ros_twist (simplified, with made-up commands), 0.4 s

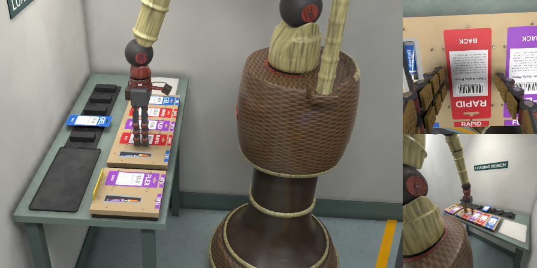R 508 142 51, -1 0 -100, -4 -100 0, 73. Camera 339 1397 871, -1 -84 -54, -100 -1 3

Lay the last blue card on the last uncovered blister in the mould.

twist: {linear: {x: 0.047, y: -0.025, z: 0.050}, angular: {x: 0.00, y: 0.00, z: 0.00}}
gripper: {position: 0.076}
